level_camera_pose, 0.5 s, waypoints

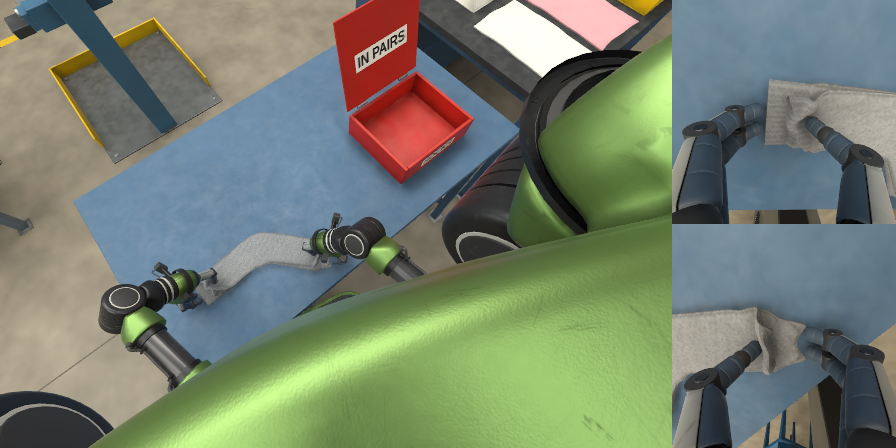R -32 833 219, -10 99 2, 98 10 -19, 46, tips 0 -33 145, 12 31 146, -12 31 146. L -361 833 121, 7 99 8, 68 -10 72, 46, tips 0 33 145, 12 -31 146, -12 -31 146. Base. Camera 853, 0 94 35, 100 0 0
R492708305490599502598510481046t500500500i500500500m500500500 L410708280507599508568490572046t500500500i500500500m500500500 B500500500

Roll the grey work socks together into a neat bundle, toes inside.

R491709305490599502598511481035t500507500i500493500m500495500 L410709281507599508568490572035t500493500i500506500m500506500
